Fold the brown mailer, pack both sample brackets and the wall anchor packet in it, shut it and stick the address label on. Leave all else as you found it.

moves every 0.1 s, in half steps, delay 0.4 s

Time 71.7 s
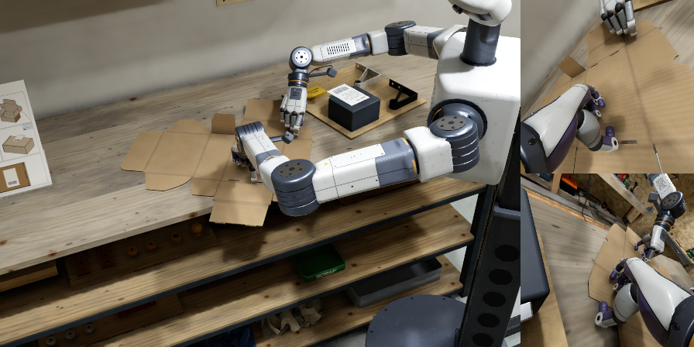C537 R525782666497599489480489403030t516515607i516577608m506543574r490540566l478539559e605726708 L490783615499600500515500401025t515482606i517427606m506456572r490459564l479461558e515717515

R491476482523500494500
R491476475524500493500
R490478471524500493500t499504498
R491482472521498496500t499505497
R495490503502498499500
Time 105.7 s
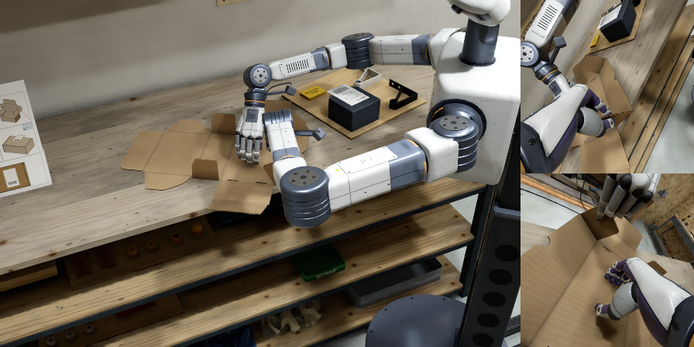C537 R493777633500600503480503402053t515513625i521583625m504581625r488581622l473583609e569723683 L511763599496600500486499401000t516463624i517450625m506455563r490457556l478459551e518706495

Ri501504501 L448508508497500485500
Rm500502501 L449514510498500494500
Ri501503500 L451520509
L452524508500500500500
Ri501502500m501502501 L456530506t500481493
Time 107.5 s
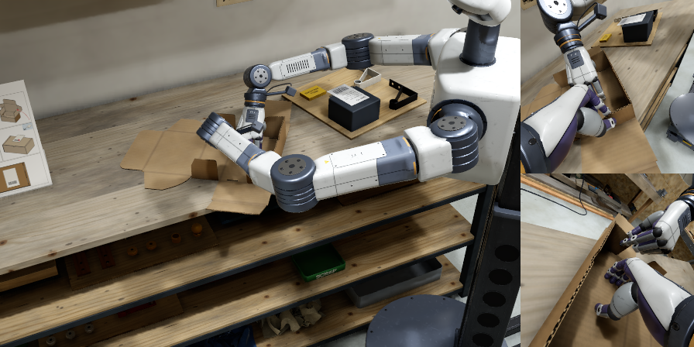C537 R493778632500600503479503402053t515513625i521583625m504580625r488581622l473583609e569724683 L490767603529595496486500401000t518463624i517451625m506455563r490457556l478458550e514714515

Lt498514500i499480500m500501504r500501503
Lt498508500i498486500m500501508r500502507l501502506
Ri501496501m499504501 Lm500500506r500501504l501501503
Lt499499500m500500506
Ri501495501 Lr500500502l500500502
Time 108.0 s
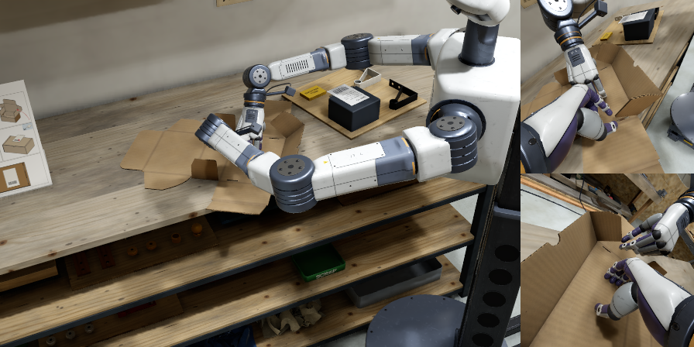C537 R492778632500600503479503402052t515513625i521582625m504580625r488581622l473583609e569723683 L489768602529596496486500401012t517474625i517437625m506456566r490458557l478459552e514714515

hold
L497496502r500500502e499490498
L497468502r500500502l500500502e498478494
Rm500502501 L494436502e497466492
Ri500495500 L486422504499500503500e496458498
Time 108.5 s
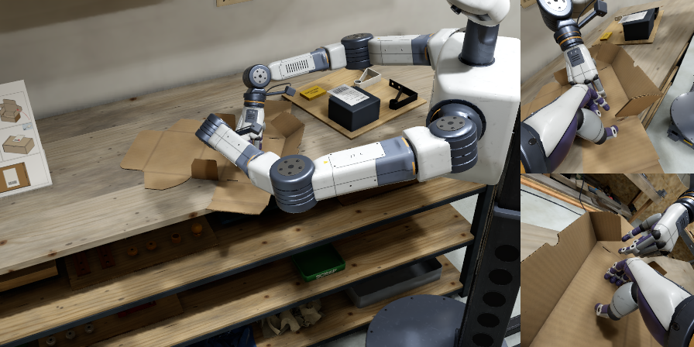C537 R492777632500600503479503402053t515513625i521581626m504581625r488581622l473583609e569723683 L489768602529596496486500401021t516478624i515428625m506457574r490459563l478460557e514714515

L473424506501500509500r500501501l501500501e494460506
L447448511502500518500e495468518
L422476516504502528500e496480529
Rm501502501 L408494518503502534500e496488537
L404500518504502536500e497492538
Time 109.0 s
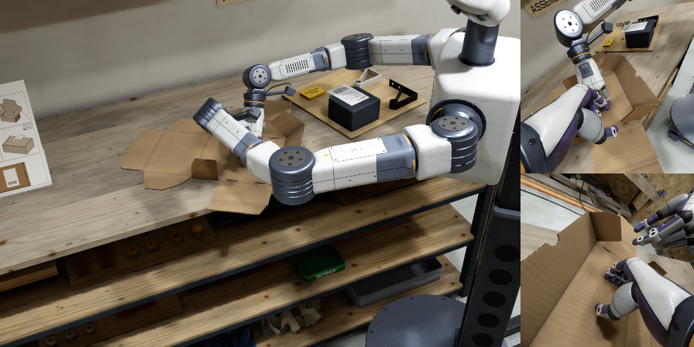C537 R492777632500600503479503402052t515513625i521581626m504581625r488581622l473583609e569723682 L488755603527596496486500401020t515478624i515428625m506457574r490459565l478461559e513708514

Rm501502501 L404506518504502536500e499494539
R504532509509500496500 L404514518506502534500e500500543
L413536517503500527500
Ri500495500 L426554516501500516500
L455544511500500507500
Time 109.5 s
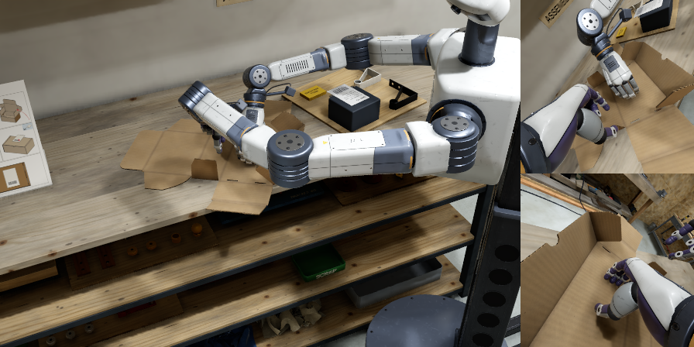C537 R492777632500600503479503402052t515513625i521581625m504581625r488581622l473583609e569723682 L467749607501600500485500401020t515478624i515428625m506457574r490460566l479461560e512703522

R504532509m501501501 L478522507
hold
hold
hold
hold
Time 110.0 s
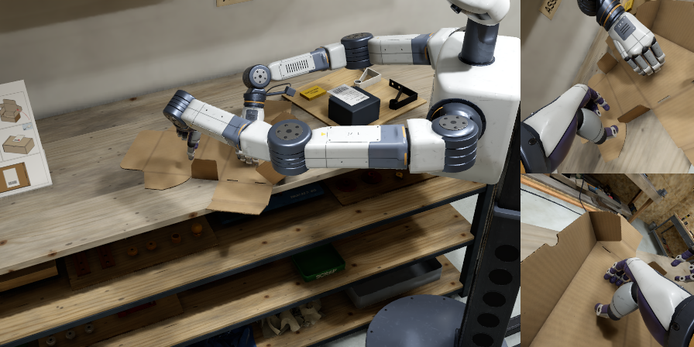C537 R492777632500600503479503402052t515513625i522581625m504581625r488581622l473583609e569723682 L450757610485599502484500401020t515478624i515428625m506457574r490460566l479461560e513706536

hold
L498506504
Ri499495500
hold
hold
L499524503
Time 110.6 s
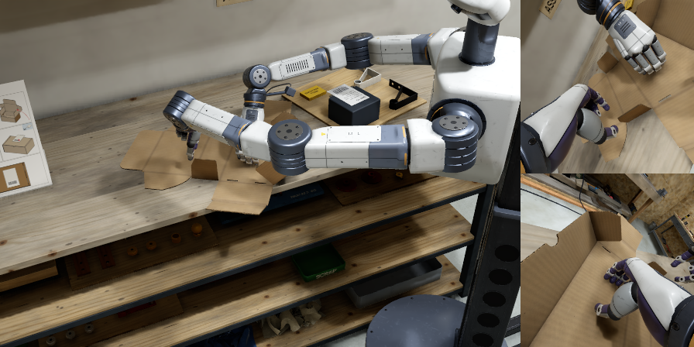C537 R492777632500600503479503402052t515513625i522580625m504581625r488581622l473583609e569723682 L449757610485599502485500401020t515478624i515428625m506457574r490460566l479461560e513706537

L501546502
L503560501
L501556502
Ri499495500 L498536501
L497516502
L497504502
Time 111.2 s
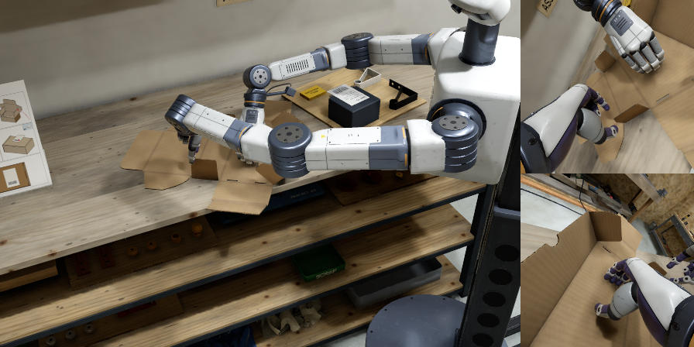C537 R492777632500600503479503402052t515513625i521580625m504581625r488581622l473583609e569723682 L450762610485599502485500401020t515478624i515428625m506457574r490460566l479461560e513708536

hold
hold
Lt500495500i500504500
hold
Lt500495500
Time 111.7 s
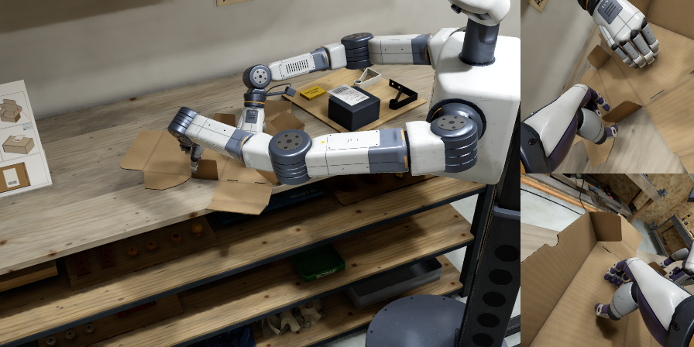C537 R492777632500600503479503402052t515513625i521580625m504580625r488581622l473583609e569723682 L451769610485599502485500401020t515478624i515428625m506457574r490460566l479461560e514712536

Lt499495500i499504500
Li499504500
Lt500496500i500504500
Ri500495501 Lt500496500i500505500
Lt500495500i500505500
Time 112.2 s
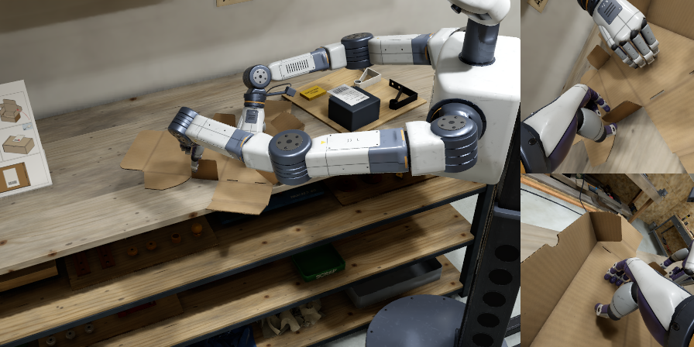C537 R492777632500600503479503402052t515513625i521580625m504580625r488581622l473583609e569723682 L451769610485599502485500401013t516473624i516432625m506457574r490460566l479461560e514712536

Lt500495500i501505500
Lt500495500i501505500
Ri500495500m500501500 Lt500495500i501505500
Lt500495500i500505500
Lt500495500i500505500
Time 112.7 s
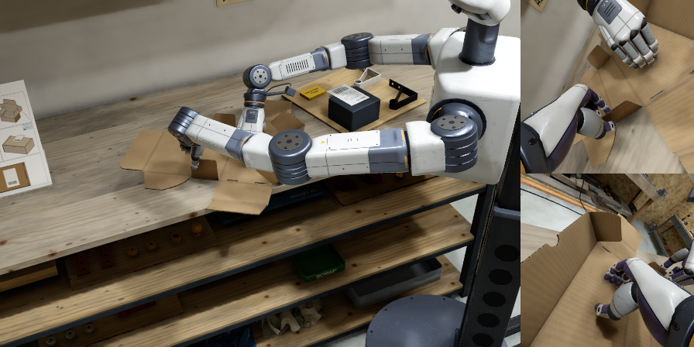C537 R492777632500600503479503402052t515513625i521580626m504581626r488581622l473583609e569723682 L451769610485599502485500401003t515466625i515439625m507457574r490460566l479461560e514712536

Ri500495500 Lt500495500i500505500
Lt500495498i501505498
Lt501487495i502512495m500500498r500499498l500500498
Lt502480491i503518491m500500497r500500497
Lt502480491i503519491m500500497l501500497
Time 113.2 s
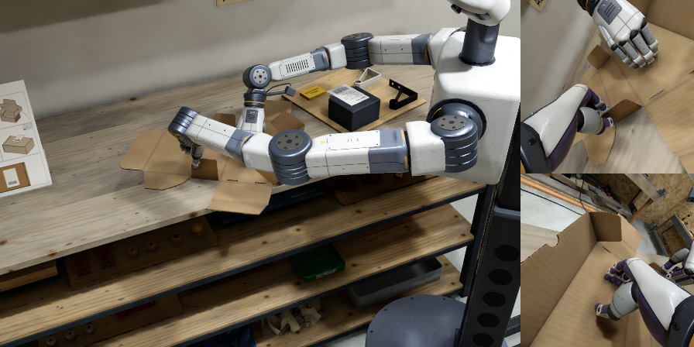C537 R492777632500600503479503402052t515513625i521580626m504581625r488581622l473583609e569723682 L451769610485599502485500401000t515460625i516445626m506457574r490460566l479461560e514712536

Lt502480492i503520491m500500497r500500497
Rm500500501 Lm500500497r500500497l501500498
Ri501495500 Li499520491m500500497r500500497l500500498
Lm500500497r500500497l500500498
hold
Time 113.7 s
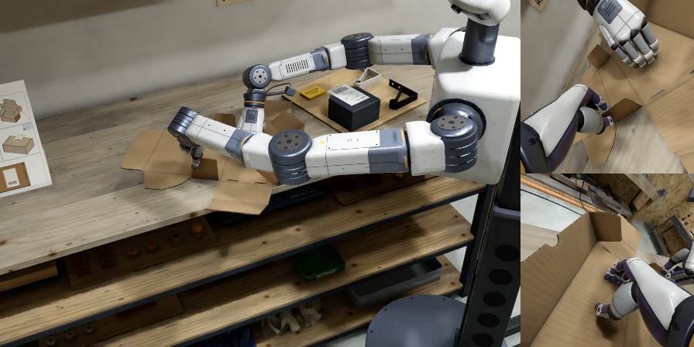C537 R492777632501600503479503402052t515513625i521580625m504581625r488581622l473583609e569723682 L451769610485599502485500401000t516458624i521446626m506456571r490460563l479461557e514712536

Lt504481492m500500497r500499497l500500498
L501496502
Rm499501501 L514486500499500503500
Rm499501500 L527478497501500509500m500499498r499499499l500499498e494482430
L534478494503500515500
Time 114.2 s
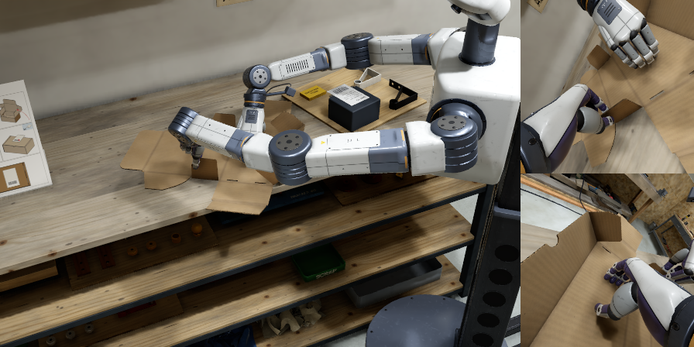C537 R492777632500600503479503402051t515513625i521580625m504580625r488581622l473583609e569723682 L451769610485599502485500401000t515458624i516446625m507456567r491460559l479460554e514712536

L539484493504500524500
L540490495504500531500r500499499l500499499
Rm499501501 L543496496504502536500
Ri500496500 L543500496504502536500
L544506494506502534500
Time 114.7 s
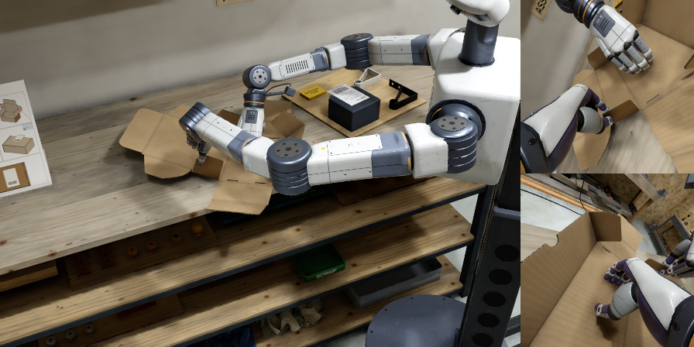C537 R492778632500600503479503402051t515513625i521580625m504580625r488581622l473583609e569723683 L456764609476597503485500401000t514458624i516446626m507455563r490459557l479459552e513709524

Ri500496500 L544512494506502534500e511490452
L544516494504502531500
L545520496501502523500
L543526496503500515500
Rm500501501 L540530495
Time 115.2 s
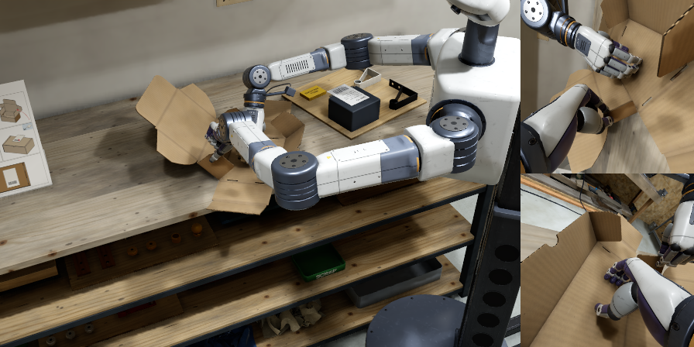C537 R492778632500600503479503402052t515513625i521580625m504580625r488581622l473583609e569723682 L465761607446584508485500401000t514458624i516446626m507455563r490458556l478459551e514705506

Ri500496501 L537534494498500501500
Rm501501501 L533540495
L524536496
Rm501501501
L503520501t507481492i504520491m500500499r500499499
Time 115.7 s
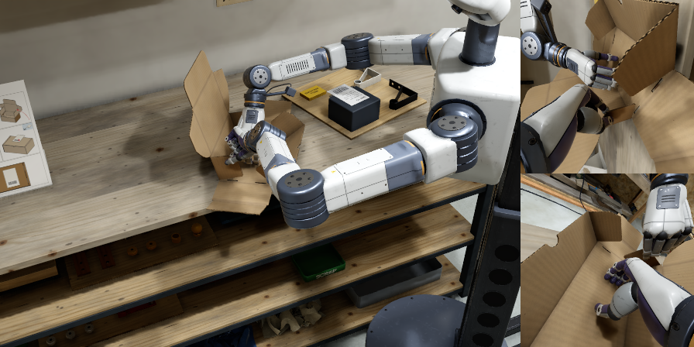C537 R492778632500600503479503402052t515513625i521580625m503580625r488581622l473583609e569723682 L476764605433573511485501401000t514458624i516446626m507455563r490458556l478459551e517710498

hold
hold
R512496514497500488500
R522462519487502480500e506484516
R523430521478504478500i500499500e507474522 Lt509481492
R522418522476506478500i500503500m500499500
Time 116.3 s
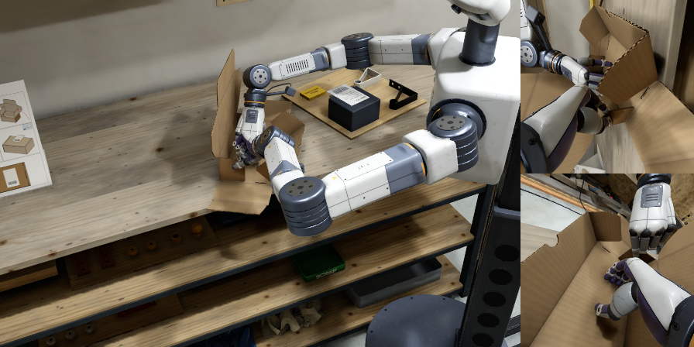C537 R492777632500600503479503402052t515513625i521580626m504581625r488581622l473583609e569723682 L480767604432572511485500401000t512458624i516445626m507455563r490457556l478459551e519714496

R519428528472508476500m500499499
R514442536470508477500
R512454540468510478500
R512458543468510478500
R513460544468510478500
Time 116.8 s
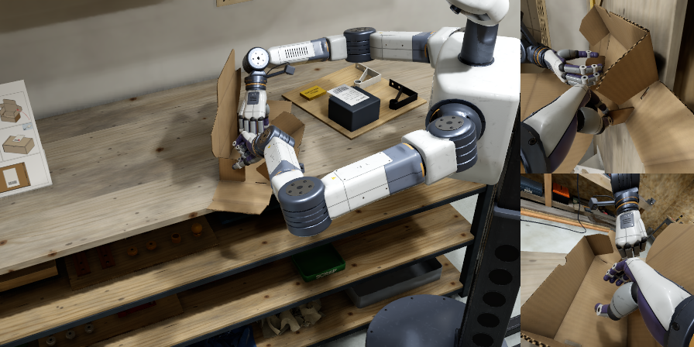C537 R499764636516598487475491403051t515513625i521578626m504581626r488581622l473583609e571720686 L480767605432573511485500401000t513458624i516446625m507455563r490457555l478459551e519714496

R512460543468510478500
R513460542470510477500
R512462540472508480500 Lt510480492
R508478526481506486500
R501494509
